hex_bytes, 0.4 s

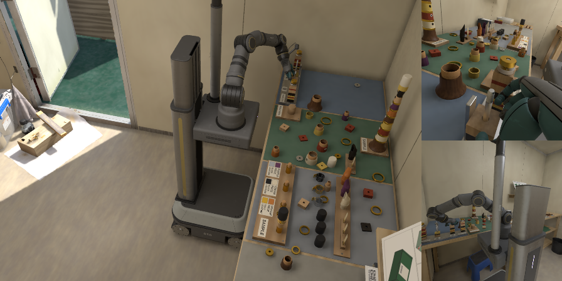R 456 1230 1726, 54 83 -15, -27 0 -96, 29, tips 13 11 91, 13 68 91, 6 37 60. Base. Camera 1318, 0 70 71, 100 -1 0

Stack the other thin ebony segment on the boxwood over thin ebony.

B4D8A14B480A7FF7F3A6A800800800800800800800800800800800800
